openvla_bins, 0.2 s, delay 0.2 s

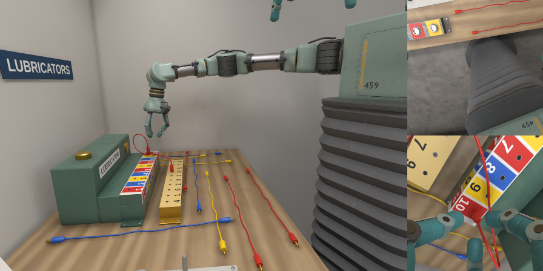R -207 -8 960, -13 97 21, -98 -9 -19, 28, tips 0 -22 147, 19 11 146, -19 11 147. L 191 -250 443, 3 97 23, -41 -20 89, 142, tips 0 82 147, 71 -41 147, -71 -41 147. Base. Camera 384, -3 -97 -23

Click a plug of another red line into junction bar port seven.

161 123 107 135 99 105 51 128 128 128 128 128 128 128 128 128 128 128 128 128 128 128 255 128 128 128 128 128 128 128 128 128 128 128 128
